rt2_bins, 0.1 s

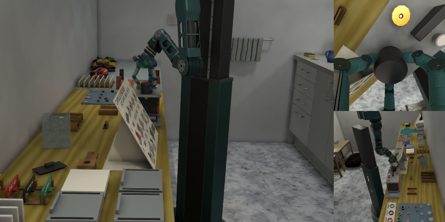R 81 -209 195, -1 -1 -100, -81 59 0, 50, tips 0 -31 152, 30 17 152, -30 17 151. Base. Camera 1470 1143 620, -72 -63 -27, -66 75 3

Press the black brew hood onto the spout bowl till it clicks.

0 128 128 126 128 128 128 194 128 130 126 130 126 129 125 125 129 128 128 128
